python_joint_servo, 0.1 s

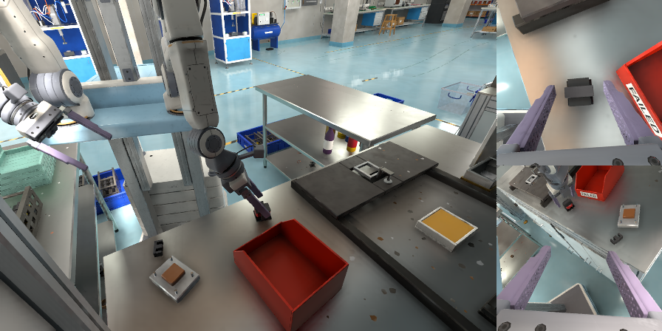R joints 2 9 145 79 52 64, 565 -7 240, 16 77 -61, 78 -48 -40, 80. L joints 12 42 123 108 -31 150, 621 378 53, -3 50 -87, 100 6 0, 68. Torso joints 807. Camera 1108 290 521, -82 9 -57, 15 99 -5
right.servo_j([0.039, 0.149, 2.530, 1.372, 0.916, 1.123])
right.gripper.move(0.080)
left.servo_j([0.201, 0.730, 2.146, 1.887, -0.549, 2.617])
left.gripper.move(0.068)
torso.move(0.807)

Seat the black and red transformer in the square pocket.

left.servo_j([0.200, 0.794, 2.135, 1.801, -0.534, 2.720])
